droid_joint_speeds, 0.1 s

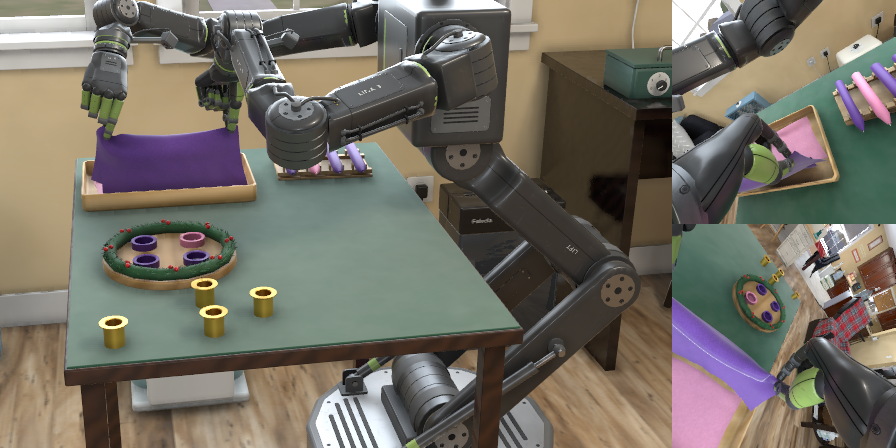R joints 77 14 -52 58 83 -79 -60, 621 -35 147, 24 1 -97, -2 100 1, 0, tips 16 38 123, 17 52 123, 7 45 62, -10 42 56, -22 42 51. L joints 76 23 -67 110 78 -74 8, 399 -52 145, 0 0 -100, -25 97 0, 0, tips 15 -38 124, 17 -52 124, 7 -45 63, -10 -43 56, -22 -42 51. Torso joints 307. Base. Camera 594 1853 720, -19 -91 -38, -98 20 1

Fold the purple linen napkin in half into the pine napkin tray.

[-0.21, 0.19, 0.04, 0.11, 0.01, 0.05, -0.16, 1.00, 0.000, 0.000, 0.000, 0.000, 0.000, 0.000, 0.000, 0.000, 0.000, 0.000, 0.000, 0.000, 0.000, 0.000, 0.000, -0.14, -0.23, -0.18, -0.15, -0.28, 0.14, 0.06, 1.00, 0.000, 0.000, 0.000, 0.000, 0.000, 0.000, 0.000, 0.000, 0.000, 0.000, 0.000, 0.000, 0.000, 0.000, 0.000, 0.000, 0.000, 0.000, 0.00]
